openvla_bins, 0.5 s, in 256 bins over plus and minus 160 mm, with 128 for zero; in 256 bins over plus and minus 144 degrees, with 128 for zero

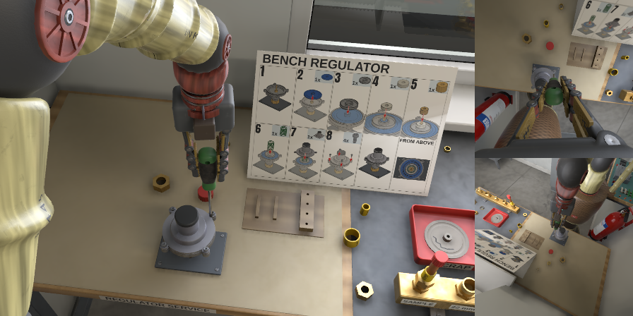R -52 14 873, -1 61 79, 100 -5 4, 30. Camera 950, 1 -61 -79

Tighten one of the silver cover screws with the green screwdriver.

127 127 125 128 115 110 41
